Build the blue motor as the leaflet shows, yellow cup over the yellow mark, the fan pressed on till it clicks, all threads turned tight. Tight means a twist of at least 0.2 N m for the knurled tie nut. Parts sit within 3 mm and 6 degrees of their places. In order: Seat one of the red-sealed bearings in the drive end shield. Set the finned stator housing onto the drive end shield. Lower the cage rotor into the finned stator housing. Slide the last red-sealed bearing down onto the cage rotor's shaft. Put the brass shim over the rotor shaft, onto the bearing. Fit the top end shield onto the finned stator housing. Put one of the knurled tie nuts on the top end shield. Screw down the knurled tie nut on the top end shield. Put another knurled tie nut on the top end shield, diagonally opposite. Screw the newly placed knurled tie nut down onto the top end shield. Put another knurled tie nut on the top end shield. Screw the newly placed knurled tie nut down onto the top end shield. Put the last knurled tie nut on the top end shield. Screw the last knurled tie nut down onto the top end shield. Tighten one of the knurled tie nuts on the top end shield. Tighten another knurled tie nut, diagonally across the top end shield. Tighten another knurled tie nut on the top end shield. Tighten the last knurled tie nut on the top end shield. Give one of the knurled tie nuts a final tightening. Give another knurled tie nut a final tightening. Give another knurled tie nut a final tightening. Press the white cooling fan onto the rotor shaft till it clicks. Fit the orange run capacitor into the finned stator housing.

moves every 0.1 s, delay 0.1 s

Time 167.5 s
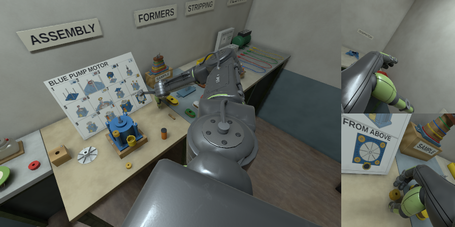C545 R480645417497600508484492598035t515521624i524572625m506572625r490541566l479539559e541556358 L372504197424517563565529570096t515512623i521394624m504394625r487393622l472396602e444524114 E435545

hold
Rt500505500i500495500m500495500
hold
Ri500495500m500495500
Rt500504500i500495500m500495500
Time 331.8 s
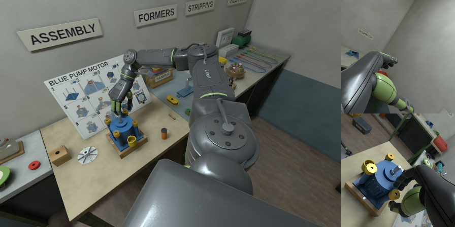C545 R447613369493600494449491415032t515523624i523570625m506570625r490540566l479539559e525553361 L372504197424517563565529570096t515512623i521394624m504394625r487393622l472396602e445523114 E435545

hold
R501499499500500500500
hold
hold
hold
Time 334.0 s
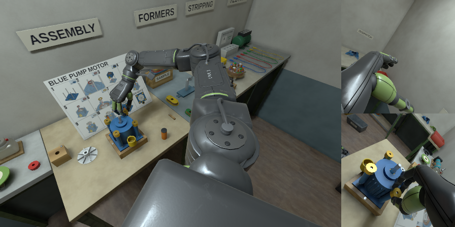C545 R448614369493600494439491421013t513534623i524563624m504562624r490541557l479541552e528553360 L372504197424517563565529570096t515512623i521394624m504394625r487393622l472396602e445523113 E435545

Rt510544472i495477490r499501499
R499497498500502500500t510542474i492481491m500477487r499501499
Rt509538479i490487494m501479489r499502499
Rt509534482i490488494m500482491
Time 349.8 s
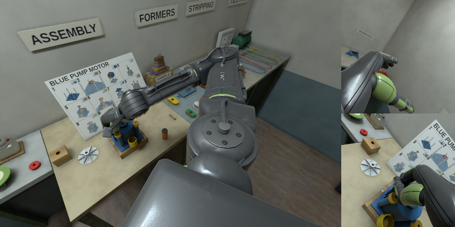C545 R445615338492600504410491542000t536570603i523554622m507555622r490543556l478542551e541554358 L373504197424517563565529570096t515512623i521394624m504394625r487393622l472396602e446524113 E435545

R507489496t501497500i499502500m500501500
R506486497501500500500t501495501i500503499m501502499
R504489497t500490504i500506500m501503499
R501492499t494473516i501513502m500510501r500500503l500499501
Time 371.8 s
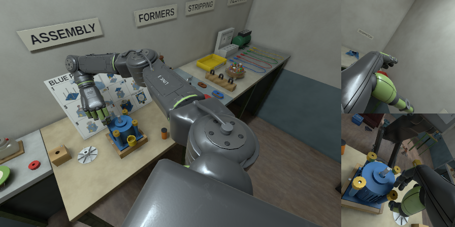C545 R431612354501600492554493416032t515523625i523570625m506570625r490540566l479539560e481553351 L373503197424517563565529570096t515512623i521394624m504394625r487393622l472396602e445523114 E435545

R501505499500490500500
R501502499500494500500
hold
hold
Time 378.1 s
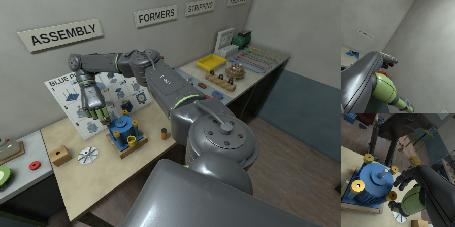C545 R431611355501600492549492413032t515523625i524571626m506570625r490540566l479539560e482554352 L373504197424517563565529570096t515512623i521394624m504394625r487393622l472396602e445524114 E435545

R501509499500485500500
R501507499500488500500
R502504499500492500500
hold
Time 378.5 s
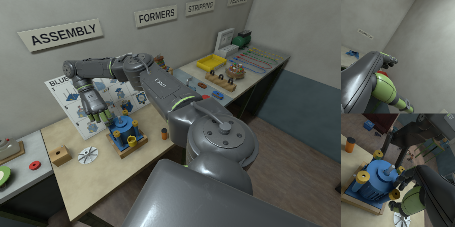C545 R431615354503600492564492424032t515523625i524571626m506570625r490540566l479539560e478556350 L373504197424517563565529570096t515512623i521394624m504394625r487393622l472396602e445524114 E435545

hold
R501499500
hold
Rt500511500i500488500m500489500
Rt501515496i499493498m500494498r500500499l500500499
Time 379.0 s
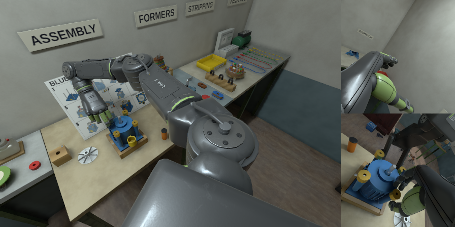C545 R431615354503600492565492424032t515524625i524571626m506570625r490540566l479539560e478556350 L373504197424517563565529570096t515512623i521394624m504394625r487393622l472396602e445524114 E435545

Rt500505500i500495500m500497500r499500500l500499500
Rt500503499i500498500m501500500
Rt503524491i498486496m500488496r500500499l500500499
Rt506544476i496476490m499478489r500500497l501500497
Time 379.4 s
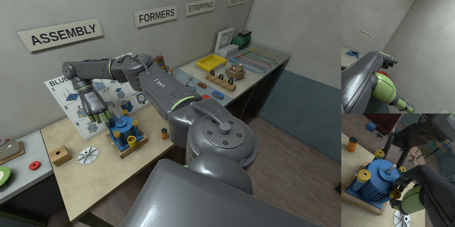C545 R431615354503600492565492424018t515530624i524563626m506563625r490540566l479539560e478556349 L373504197424517563565529570096t515512623i521394624m504394625r487393622l472396602e445524113 E435545

Rt509553464i495471486m498474485
Rt509552465r500500497l501501497
Rr500500497
Rl501500498
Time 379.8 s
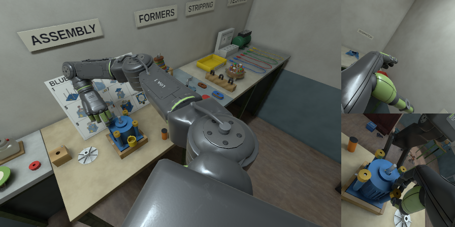C545 R431615354503600493564493424014t514532624i525561625m506562624r490540561l479540555e478556349 L373504197424517563565529570096t515512623i521394624m504394625r487393622l472396602e446524113 E435545

Rt509548469i495474488m498476487r500500497l500500498
Rt508545473i495476489m499478488l500500498
Rt507542477i496478490m498480490r500501497l500500498
Rt507539479i497479491m500481491l500501498
R501498498500504500500t507538480m504486493r500501498
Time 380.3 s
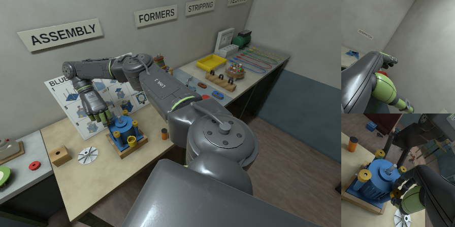C545 R431615354503600493565493424012t514533624i525562625m500558623r490540558l479540553e478556349 L373504197424517563565529570096t515512623i521394624m504394625r487393622l472396602e445524113 E435545

R502498499500511500500t505536483i495480492m504489495r500501498
R503498501501517500500t502535483i496477491m500489494r500501499l500501499
R503499501500519500500r500501499e513497506
R503499501500515500500
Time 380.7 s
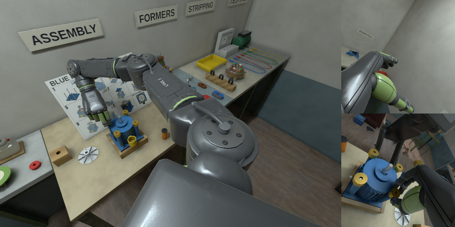C545 R431615354501600492550493414014t514532624i523564626m505560624r490541557l478541552e481557351 L373504197424517563565529570096t515512623i521394624m504394625r487393622l472396602e446524114 E435545

Rt506532486i497480492m501489495r499501499l500501499
R502498500500502500500t508536482i496478490m501486493r499502499
Rt509537481i496477490m501485492
Rm500485493r500501500
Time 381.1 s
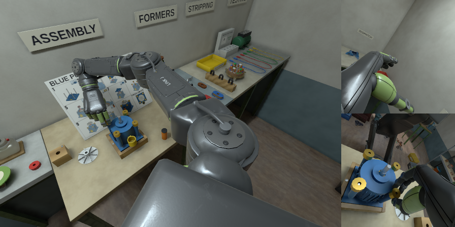C545 R431615354500600492541492409014t512533623i523563625m506561624r490543556l478542551e484556353 L373504197424517563565529570096t515512623i521394624m504394625r487393622l472396602e445524114 E435545

Rt518536481
Rt521536481
hold
Rt517537480i497476490
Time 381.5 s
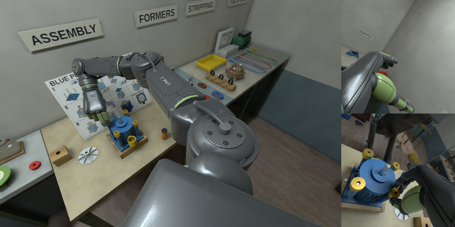C545 R430615354500600492542493409015t520531624i523564626m507559624r490543556l478542551e484556353 L373504197424517563565529570096t515512623i521394624m504394625r487393622l472396602e446524114 E435545

hold
Rt512538480m499489494
hold
hold
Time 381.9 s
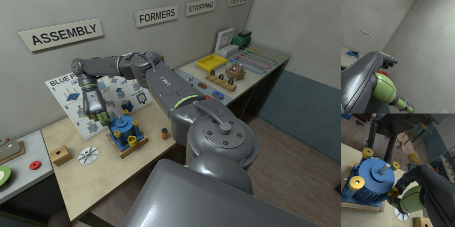C545 R431615354500600492542493410014t524531624i519564625m506557623r490543556l478542551e484556353 L373504197424517563565529570096t515512623i521394624m504394625r487393622l472396602e446524114 E435545

hold
hold
R505496502t506529487i501481494m500493497
R505493502t502510497i500493498m500498499
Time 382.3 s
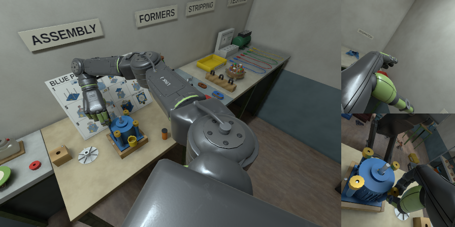C545 R431615354500600492542493410013t526532624i518564625m506556622r490543556l478542551e484556353 L373504197424517563565529570096t515512623i521394624m504394625r487393622l472396602e446524114 E435545

R505489502500501500500t500499500i500501500m500501500
R505485502500500500500t500497500i499503500m500503500
R505485501t499495500i499504500m500504500
R503491501t494491501i501507500m500510501r500498504l501498503
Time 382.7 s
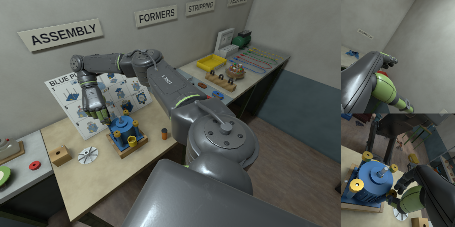C545 R431611355500600492542493410017t526530624i519566626m506558623r490543556l478542551e485554353 L373504197424516563565529570096t515512623i521394624m504394625r487393622l472396602e446524114 E435545

R500496500t492493501i503503500m500510502r500499503l501497505
Rt492496500r500498507l501497505
Rt494499500m500504501r500499504l500499505
Ri502500500r500500504
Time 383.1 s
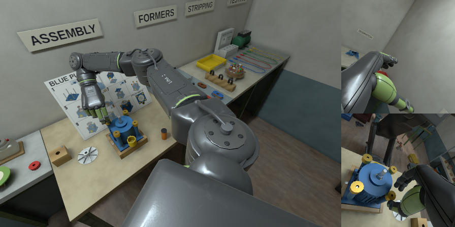C545 R431610355500600492542493410032t517523625i521570626m506569625r490541562l478539556e484553353 L372504197424517563565529570096t515512623i521394624m504394625r487393622l472396602e445524114 E435545

Ri502500500r500500502l500500503
R502498500r500500502
Rr500500502
Rr500500502l501500501
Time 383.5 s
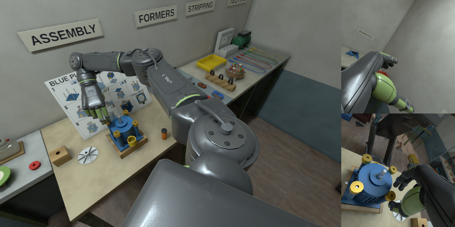C545 R431609355500600492542493410032t516523625i523570626m506570625r490541564l478539559e484553353 L373504197424517563565529570096t515512623i521394624m504394625r487393622l472396602e445524114 E435545

R501500500500499500500r500499501
R501502499500496500500r500499501
R501504499500492500500
R501507499500488500500
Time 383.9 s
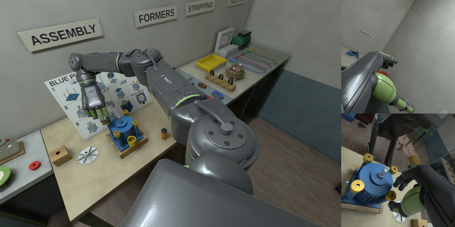C545 R431610355500600492546493411032t516523625i523570626m506570625r490540566l479539560e484554353 L373504197424517563565529570096t515512623i521394624m504394625r487393622l472396602e445524114 E435545

R501510499500485500500
R501509499500486500500
R501506499500489500500
R502502500
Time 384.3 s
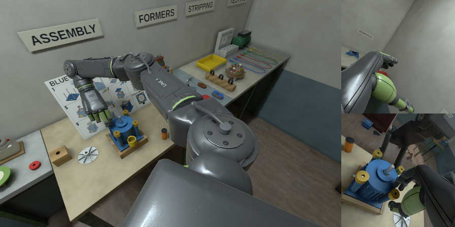C545 R431615354502600492564493423032t516523625i523570626m506570625r490540566l479539560e479556350 L373504197424517563565529570096t515512623i521394624m504394625r487393622l472396602e445524114 E435545

hold
R501499500
hold
Rt499507499i500493499m500495500
Rt499512499m500489500
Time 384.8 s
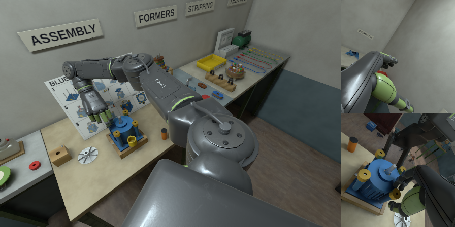C545 R431615355502600492565493424032t516523625i523570626m506570625r490540566l479539560e478556350 L373504197424517563565529570096t515512623i521394624m504394625r487393622l472396602e445524114 E435545

Rt500511500i500494500
Rt500503500i500498500m500495500
Rt501509497i500495498m500496497l500500499
Rt504531486i498484494m500486492r500500497l500500498
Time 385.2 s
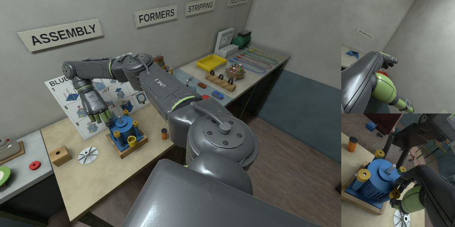C545 R431615354502600492565493424019t515529625i524565626m506563626r490540566l479539560e478556350 L373504197424517563565529570096t515512623i521394624m504394625r487393622l472396602e445524114 E435545

Rt507548471i496475489m499476486l501500497
Rt509551466i496473487m499474485r500500497
Ri497471487m498474485r500500497l501501497
Ri500470486r500500497
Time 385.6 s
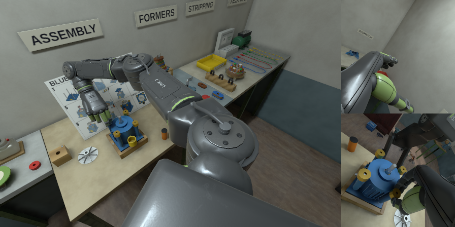C545 R431615354502600492565493424015t514533623i521564625m505561624r490540563l479539556e479556350 L373504197424517563565529570096t515512623i521394624m504394625r487393622l472396602e445524113 E435545

Rr500500497l500500498
Rt509549467i496471486r500500497l500500498
Rt508547470i495473488m498475486l500500498
Rt507544473i495474489m498476487r500501497l500501498
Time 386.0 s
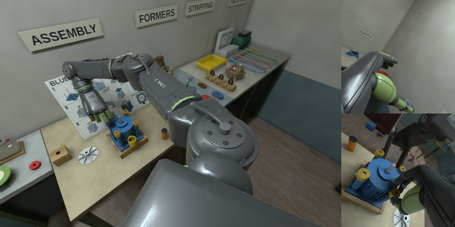C545 R431615354502600492564493424015t515533623i524564625m507562625r490540559l479540554e479556350 L373504197424517563565529570096t515512623i521394624m504394625r487393622l472396602e446524114 E435545

Rt507542475i496475490m498478488l500501498
R502499500500507500500t507542476
R502499500501515500500t508544473i502473488m499477487r500501499l500501499
R503499501501519500500t507543474i497475489m497477487l500501499
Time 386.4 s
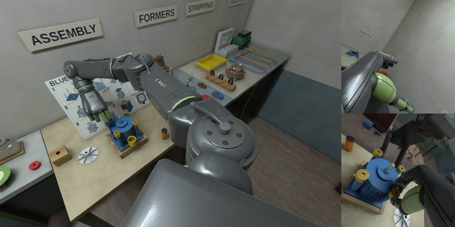C545 R431615354502600492559493420015t515533623i524563625m508562625r490541557l478541552e479556350 L373504197424517563565529570096t515512623i521394624m504394625r487393622l472396602e446524114 E435545

R503499501500518500500t507540478i497478491m497479489r499501499e510498507
R502499501500511500500t509539479i497479491r499501499
Rt510535483i492483493m500486493
Rt511531485i494479492m503499500r500501499
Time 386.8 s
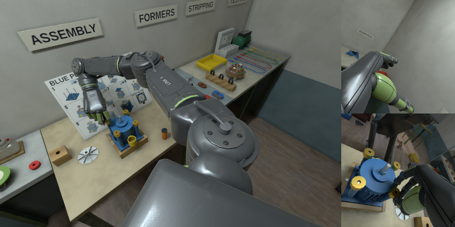C545 R431615355500600492541493409006t510536622i526564625m502550620r490542556l478542551e484555352 L373504197425517563565529570096t515512623i521394624m504394625r487393622l472396602e446524113 E435545

Ri495477490
Rt508523490i495482494r500501500
R506496500t502508497i497494498m500499499r500500501
R506493500t499499500i498501500m500500499
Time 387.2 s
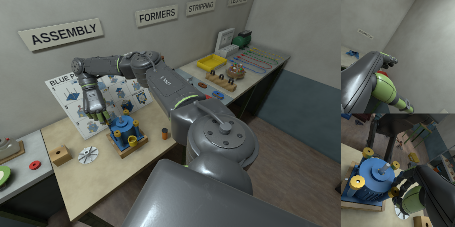C545 R431615354500600492541493409007t512536622i528565625m505552621r490543556l478542551e484555353 L373504197424517563565529570096t515512623i521394624m504394625r487393622l472396602e446524113 E435545

R506489501t499497500i499503500m499503500r500499500
R506485501t499496500i500505500m499505500
R505487501t502490501i499509500m499515503r500500503l500499504
R502491500t503491501i498504500m501515503r500499504l500499503
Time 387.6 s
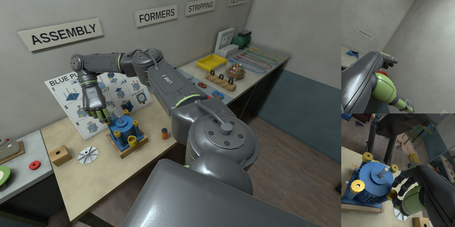C545 R432610355501600492541493409015t511532623i527569626m504555622r490542556l478542551e485554353 L373504197424516563565529570096t515512623i521394624m504394625r487393622l472396602e446524114 E435545

R500496500i498500500m502511503l501498506
Rt502497501m502505502r500499506l500499503
Ri499498500m502502501l500500503
Rr500499505l500500502
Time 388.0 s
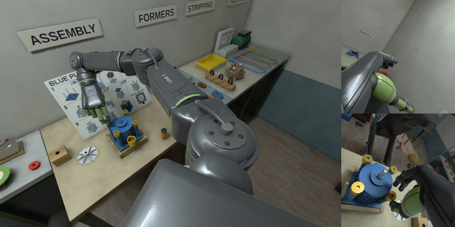C545 R431609355500600492542493409031t514523624i525571626m505569625r490541562l478540557e485553353 L372504197424517563565529570096t515512623i521394624m504394625r487393622l472396602e445524114 E435545

Rt501500500r500500502
Rm500501500r500500501l501500501
Rl501500501
hold
hold
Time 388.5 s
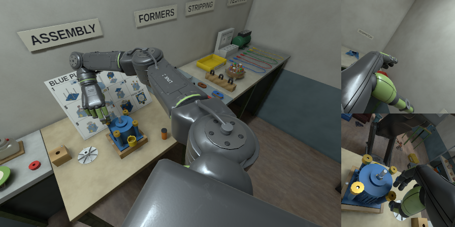C545 R431609355500600492542493409032t515523624i524570626m506570625r490540566l479540559e485553353 L373504197424517563565529570096t515512623i521394624m504394625r487393622l472396602e445524114 E435545

R501502499500496500500l500499501
R501505499500492500500
R501508499500487500500
R500509499500484500500
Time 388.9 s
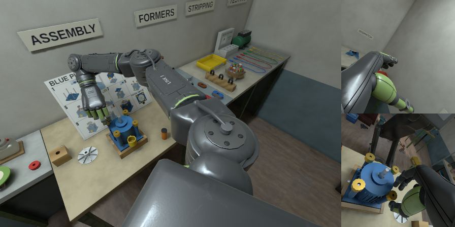C545 R431611355501600492549493413032t515523624i524570626m506571625r490540566l479539560e483554352 L373504197424517563565529570096t515512623i521394624m504394625r487393622l472396602e445524114 E435545

R500508499500486500500
R501506499500490500500
R502502499500494500500
hold
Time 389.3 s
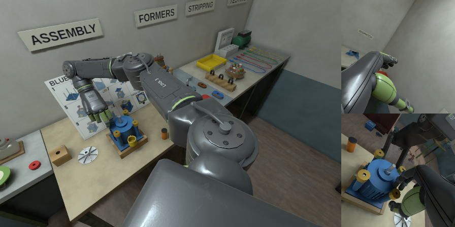C545 R431615354503600493564493424032t515523624i524570626m506571625r490540566l478539560e479556350 L373504197424517563565529570096t515512623i521394624m504394625r487393622l472396602e445524114 E435545

R501499500
hold
Rt500505500i500493500m500494500
Rt500511500i500488500m500488500
Rt500506500i500494500m500494500
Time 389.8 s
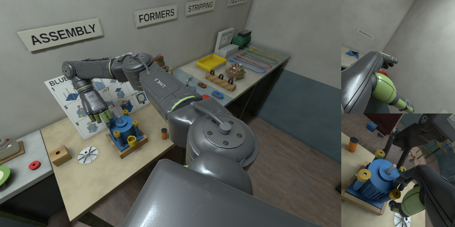C545 R431615355503600493565493424023t515527624i524565626m506565626r490540566l478539560e478556350 L373504197424517563565529570096t515512623i521394624m504394625r487393622l472396602e445524114 E435545

Rt501514496i499493497m500494497r500500499l500501499
Rt504533485i497484493m499486492r500500497l501501498
Rt505539480i497480491m499482490l501501497
Rt505536482r500500497
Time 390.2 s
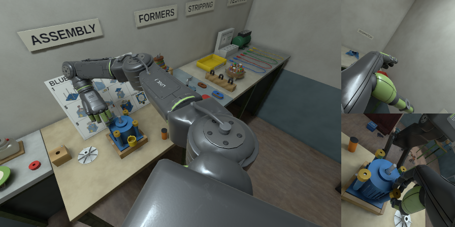C545 R431615355502600493565493424016t514532623i524563625m506563624r490540564l479540558e478556350 L373504197424517563565529570096t515512623i521394624m504394625r487393622l472396602e445524114 E435545

Rt506539480i496477491m500480491r500500497l501500498
Rt507543475i494475489m499478488r500500497l500500498
Rt508547470i493473487m498475486r500500497l500500498
Rt508549467m496474485r500500497l500500498
